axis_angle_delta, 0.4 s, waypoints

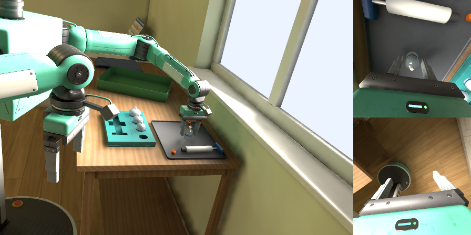R 421 -396 242, 0 0 -100, 0 -100 0, 110. L 679 273 35, 0 1 -100, -90 -44 0, 51. Base. Camera 652 -928 633, -3 91 -41, 98 11 18

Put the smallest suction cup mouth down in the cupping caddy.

right position: 0.0 0.0 0.0; rotation: -0.58 -0.81 -0.04 0.1
left position: 0.0 0.0 0.0; gripper: 3.1
base: 0.0 0.0 0.0
